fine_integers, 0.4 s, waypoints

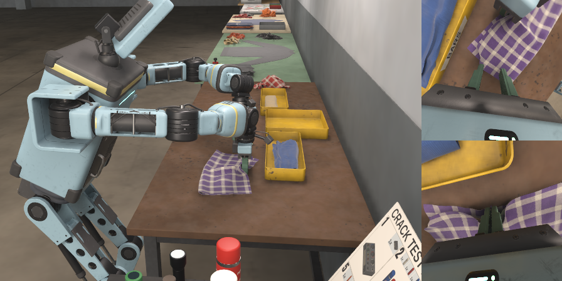R 569 32 14, 1 0 -100, 0 -100 0, 3. L 539 185 85, -1 -30 -95, -96 -28 10, 35. Base. Camera 633 -1402 701, -12 92 -37, 99 12 -1
56854,3176,1362,-31395,-24,-83,303,53913,18483,8480,23125,-17129,2534,3509,0,0,0

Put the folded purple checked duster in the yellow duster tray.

56777,3145,960,-31411,-47,-46,317,50010,17479,9211,25864,-14028,1683,3959,7,2,0
